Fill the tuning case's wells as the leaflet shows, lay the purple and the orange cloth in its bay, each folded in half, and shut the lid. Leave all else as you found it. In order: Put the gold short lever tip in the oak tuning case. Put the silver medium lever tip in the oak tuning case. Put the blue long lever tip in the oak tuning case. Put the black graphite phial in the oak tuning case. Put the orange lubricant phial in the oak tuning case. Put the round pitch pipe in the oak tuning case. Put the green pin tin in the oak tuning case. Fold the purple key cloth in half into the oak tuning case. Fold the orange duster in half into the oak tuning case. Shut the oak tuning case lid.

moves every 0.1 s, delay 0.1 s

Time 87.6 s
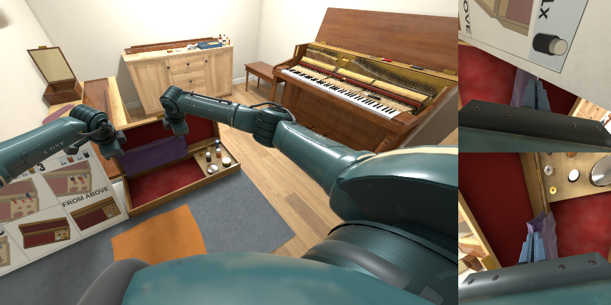C544 R446609386479591537545542422002e525561333 L401609360479591537455458579002e401550266

hold
hold
hold
hold
hold
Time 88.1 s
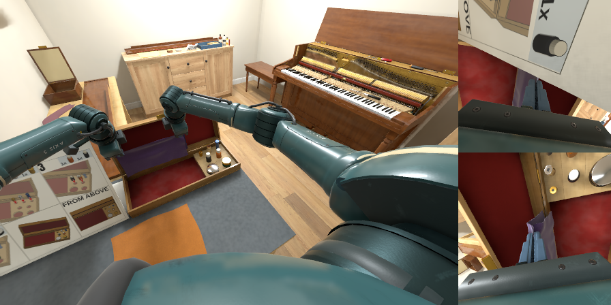C544 R446609386479591537545542422002e525561333 L400609360479591537455458579002e401550266

hold
hold
hold
hold
hold
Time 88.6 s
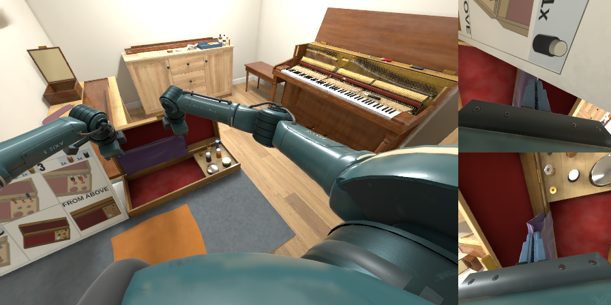C544 R446609386479591537545542422002e525561333 L400609360479591537455458579002e401550266

hold
hold
hold
hold
hold
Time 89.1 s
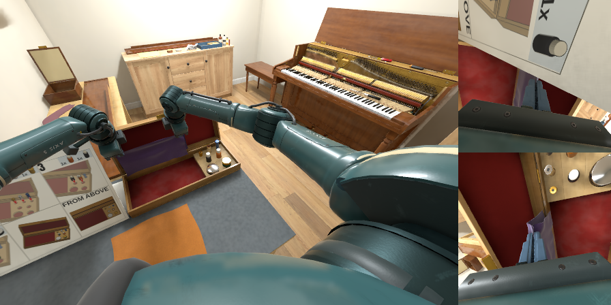C544 R446609386479591537545542422002e525561333 L400609360479591537455458579002e401550266

hold
hold
R502513497502500500500 L502513496502500501500
R505526492503500501500e511512500 L505525491503500502500
R508530486503500502500 L508530486503500502500
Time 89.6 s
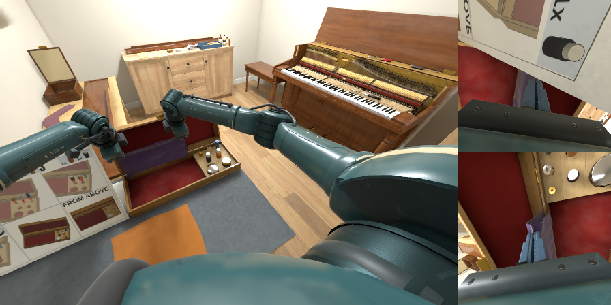C544 R447615384478590539545544422002e528564332 L401615358478590539455456578002e399552264

R511527482503500502500 L511527482503500502500
R513527479503500501500 L513526478502500502500
R513525477502500501500 L514525476502500501500
R513525477502500502500 L513525477502500501500
R513525477502500502500 L513525477502500501500
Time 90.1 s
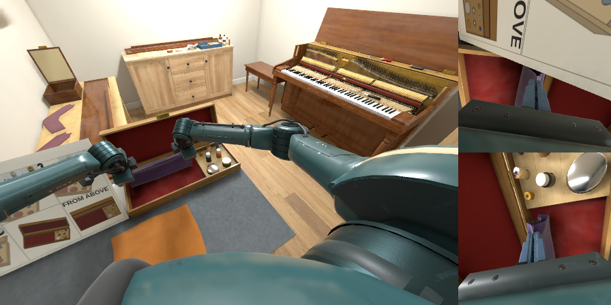C544 R453629373475587543543550425002e540573331 L408629347475587543456450575002e393559257

R514524477502500501500 L514524477502500501500
R514524477503500501500 L514525476502500502500
R513525476503500501500 L514525477503500502500
R512523478502500501500 L512523479e498511492
R507514487 L508514487
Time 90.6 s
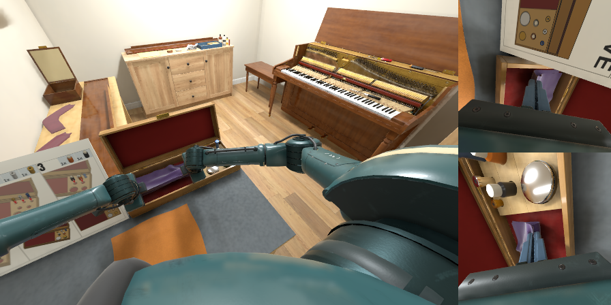C544 R461642360473584547542554427002e549581327 L415642334473584547458446573002e391566251

R502505496 L503505495500500500500
hold
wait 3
R500499500
hold
hold
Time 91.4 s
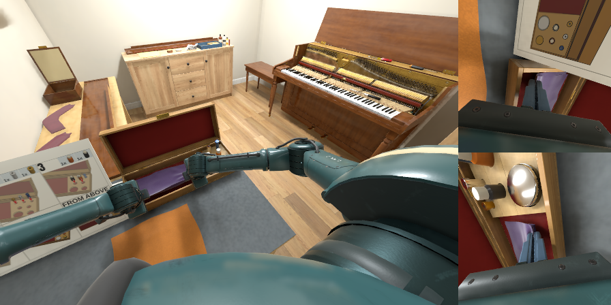C544 R461643359473584547542554427002e549581327 L416643333473584547458446573002e391566251

hold
R500500501500500500514 L500499500500500500514
hold
R500499500 L500500500
hold
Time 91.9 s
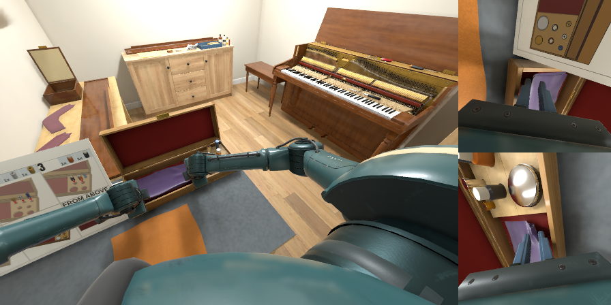C544 R461643360473584547542554427016e549581327 L416643333473584547458446573016e391566251

R502495497 L502495497
R505485492 L505485493
R505474491 L505474491
R504465493 L503466493
R502464490498500499500e505484508 L502464491499500499500
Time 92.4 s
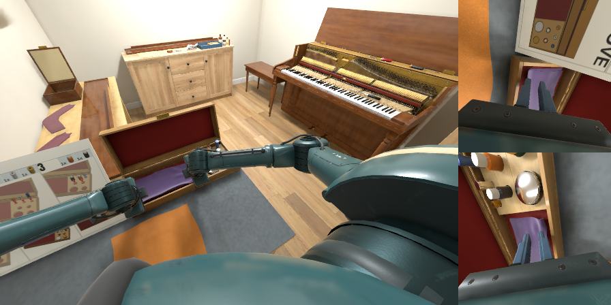C544 R463632356473584547542554427016e553578329 L418633330473584547458446573016e388561249

R502467482495500498500e501485508 L502466482496500498500
R503478469492500496500e496491505 L502477470492500496500
R504493457489501494500 L503493457488500494500
R505503449487501492500 L504503450486501492500
R505507447486501492500 L504507448486501492500
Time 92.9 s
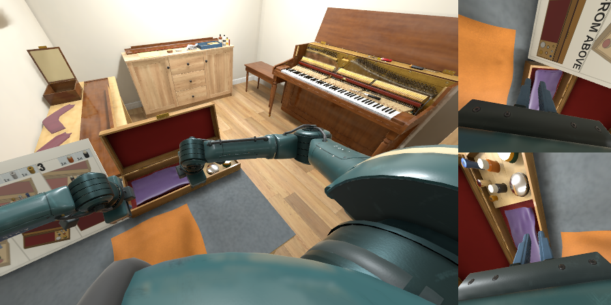C544 R465623337481593533546538420016e550575330 L419623311481592533454462580016e380554240

R505507447486501492500 L504507447486500492500e487495475
R505508446485501492500 L505507446485500492500
R505507446486501492500 L504506447485501492500
R506506447486501492500 L504507446485501492500
R505511456488500494500 L504512455488500493500
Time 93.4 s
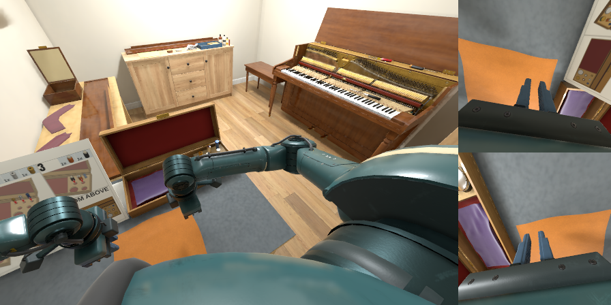C544 R468627311494599510548512413016e544580328 L421626286494599511452488587016e375553229

R503520471492500496500 L503521471492500495500
R502523485496500497500 L501523485495500498500
R501517495 L500517494
R500509499 L500509499
L500504500
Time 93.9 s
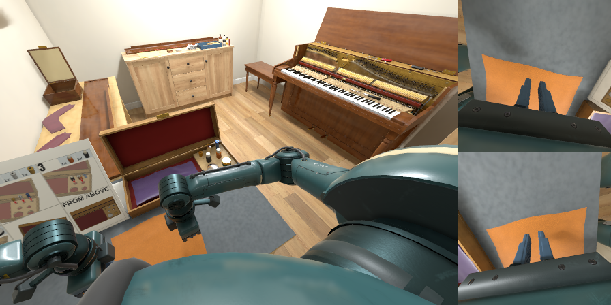C544 R470636300501600500548500412016e541586323 L422636274500600500452500588016e373557222

hold
hold
hold
R499510500500500500528 L501509500500500500528
R499520500 L501519500
R499524499 L501524500500501500500
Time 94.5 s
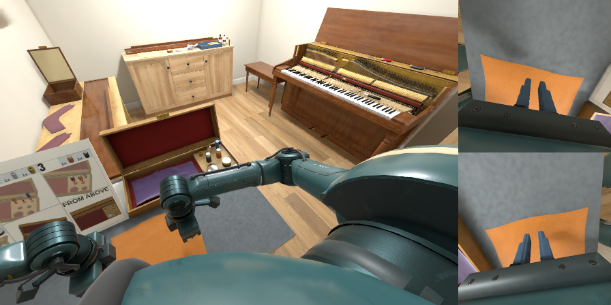C544 R469639300501600500548500412024e541588322 L422639274500600500452500588024e374559223

R500522498 L501522500e503507505
R500516499 L501516499
R500510500500501501500 L500510500
R500508500 L500508500
R500507500500500500500 L500507500
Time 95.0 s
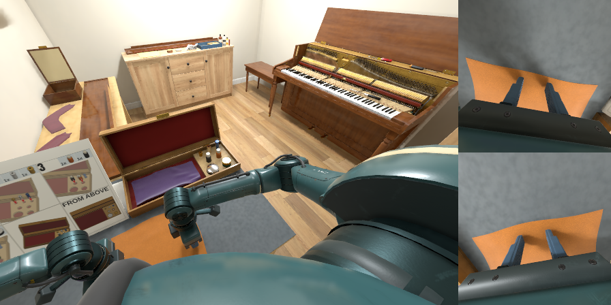C544 R469648300500600500547500412044e542590320 L423648274500600500452500588044e376562225

R500504500
L500503500
hold
hold
R500503500500500500494 L500503500500500499494
hold
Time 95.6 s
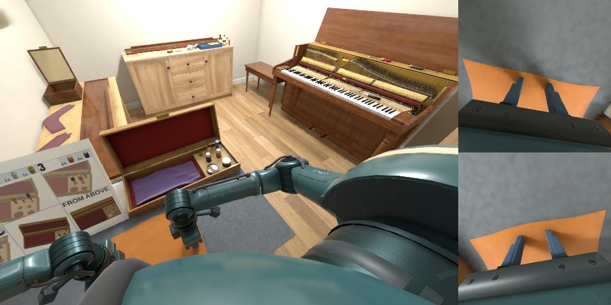C544 R469649300500600500548500412041e541590320 L423648275500600500453500588042e375562225

R500503501500500500494 L500503500500500500494
L500503500500500500494
R500503502500500500494 L500503500500500500494
L500503500500500500494
R500503501500500500494 L500503500500500500494
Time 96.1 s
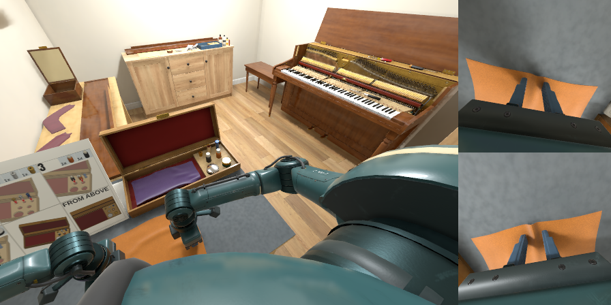C544 R469649300500600499548499412030e541590320 L423648275500600500453500588029e375562225

L499503500500500500494
R500503501500500500494 L499503500500500500494
L499503500500500500494
R500503501500500500494 L499503500500500500494
L499503500500500500494
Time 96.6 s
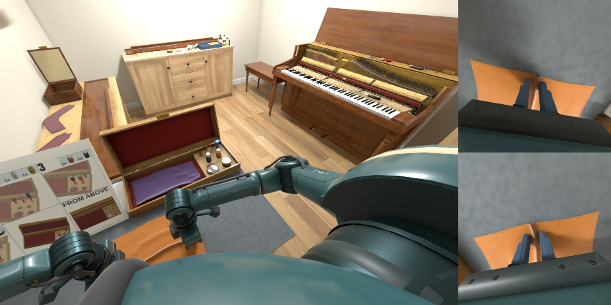C544 R469649300500600499548499412015e541590320 L423648275500600500453500588016e375562225

R501503501501500500495 L499503500500500500494
L499503500500500500495
R501503501500501500497
L499503499500500500497
R500503502500500500497
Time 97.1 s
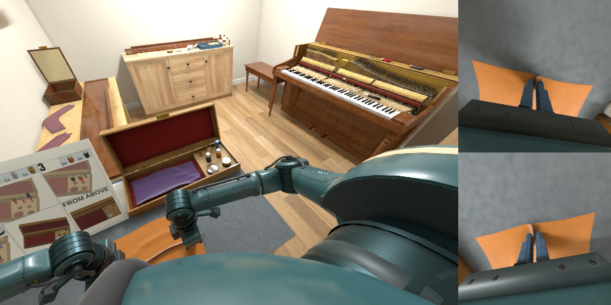C544 R469649299500600500548500412007e541591320 L422648275500600501453499588003e375562225

L500503498499500499497
hold
hold
R500503501500500500497 L500503499499499500504
hold
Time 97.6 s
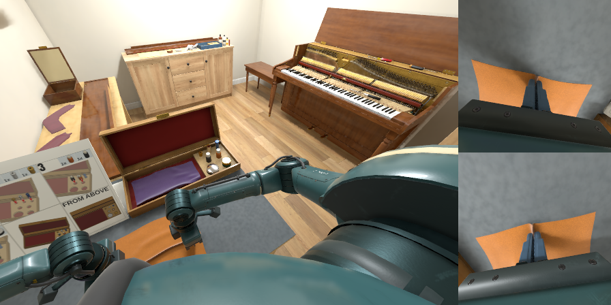C544 R469649299500600500548500412002e541590320 L423648275500600500452500588002e375562225

L500503498500500500500
R500503501500500500504
hold
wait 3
R500484501 L500485499
R500466502 L500467499
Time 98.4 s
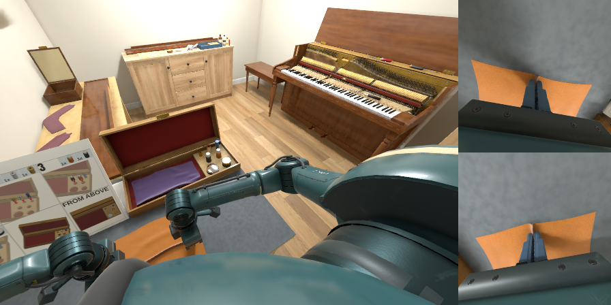C544 R469648299500600499548500412002e541590321 L423648274500600500453500588002e375561224

R500457501e495484512 L500457501
R500457502 L500456502
R501457511501500500500 L501457510500499500500
R502460522502500501500 L502460521502499501500
R503467535504500501500 L503468534503500502500e505485524
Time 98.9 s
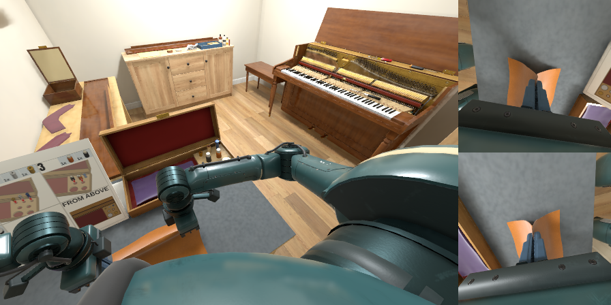C544 R470625303499600501548501412002e541580327 L423625278500600501452499588002e373551225

R503474545505499502500 L503474544504499503500e509486532
R503477550505499503500 L504477549505499503500
R503478551505499503500 L504479550506499503500
R501480552506499503500 L501481550506499504500
R498482553506499503500 L498482551506499504500
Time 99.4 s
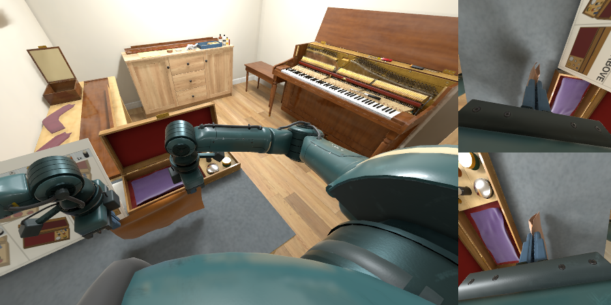C544 R471612325495599508549510413002e547572332 L425612299495600509451490587002e378546239

R492486553508500504500 L491486552508500504500
R485490553509500505500 L484490552510500505500
R479494552510500505500 L477495551510500506500
R474498551511500505500 L473498550510500506500
R473500550511500505500 L471500549510500506500
